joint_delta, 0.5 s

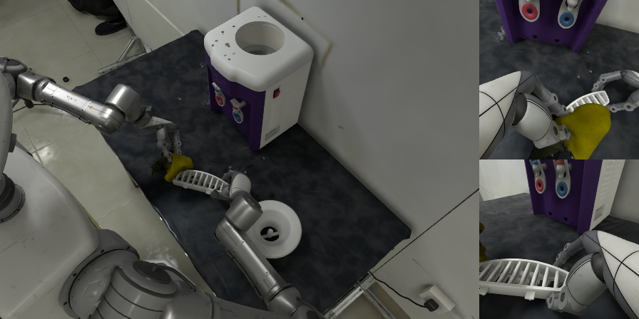R joints 28 48 -72 116 9 -35 91, 489 -47 30, -13 55 -82, 97 23 0, 39, tips 14 22 134, 25 78 135, 7 75 135, -11 72 131. L joints 31 60 -62 135 45 -57 104, 443 107 116, -36 -63 -69, -87 -5 50, 9, tips 15 -30 136, 26 -54 136, 10 -56 138, -11 -53 133. Torso joints 757. Base. Camera 100 -424 1088, 41 32 -85, 64 -77 1

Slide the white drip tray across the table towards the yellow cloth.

R500500499498501504500485t500515497i499490498m500496499r500499500 L467448477447447515493491t506457482i492522489m495516492r500501499 B500500500
